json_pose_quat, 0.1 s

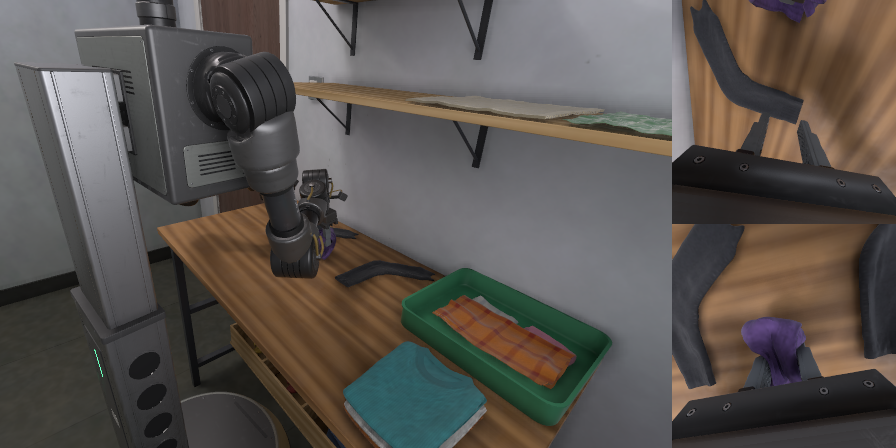R 475 -33 60, 19 -2 -98, -9 -100 0, 30. L 448 138 107, 24 -3 -97, -97 9 -25, 40. Base. Camera -268 -745 585, 68 61 -41, 68 -73 5
{"right": {"position": [0.475, -0.033, 0.060], "rotation": [0.004, 0.995, -0.047, 0.094], "gripper": 0.030}, "left": {"position": [0.448, 0.138, 0.107], "rotation": [0.082, -0.668, 0.734, -0.092], "gripper": 0.040}, "base": [0.000, 0.000, 0.000]}

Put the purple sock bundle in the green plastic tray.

{"right": {"position": [0.476, -0.035, 0.065], "rotation": [0.005, 0.994, -0.047, 0.098]}, "left": {"position": [0.447, 0.138, 0.107]}}
